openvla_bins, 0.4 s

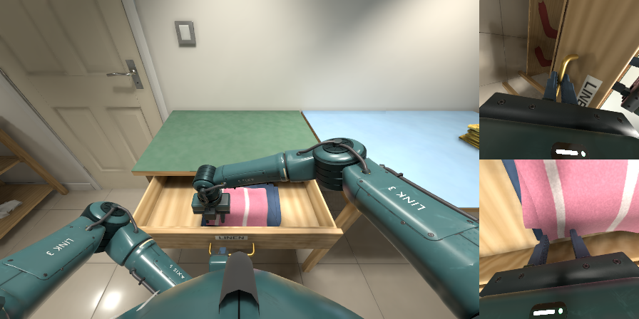R -84 205 574, 1 73 68, 100 -1 0, 41. L -53 298 525, -1 -5 100, -1 -100 -5, 10. Base. Head 0 41. Camera 593, 0 -75 -66

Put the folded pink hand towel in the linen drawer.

129 130 134 128 128 128 96 128 128 128 128 128 128 0 128 128 128 128 128
